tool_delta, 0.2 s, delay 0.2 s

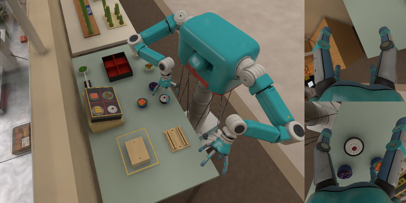R 47 1028 803, -2 98 -17, -99 -4 -12, 126, tips 0 -72 123, 96 0 109, 0 72 123, -96 0 109. L 246 953 341, -39 81 -44, -58 16 80, 126, tips 0 73 123, 73 0 123, 0 -73 123, -73 0 123. Base. Camera 1107, -3 81 58, 100 3 0

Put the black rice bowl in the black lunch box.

R499501513500500500471t500516500i500500500m500480500r500500500 L500500500
